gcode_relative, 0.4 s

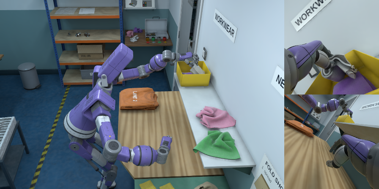R 484 -284 942, 20 54 -82, 28 77 57, 34, tips 15 23 124, 21 71 125, 4 71 125, -13 71 122. L 739 170 1301, 71 1 -70, -70 0 -71, 3, tips 18 -38 125, 23 -56 127, 9 -54 127, -13 -78 122. Base. Camera 267 -1461 2141, 4 83 -56, 100 -4 1

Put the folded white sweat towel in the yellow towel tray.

T1 G91 G1 X0.0 Y0.0 Z0.0 A0.0 B0.0 C0.0 S34.0
T2 G91 G1 X-15.9 Y0.1 Z-15.8 A0.0 B5.2 C0.0 S0.0
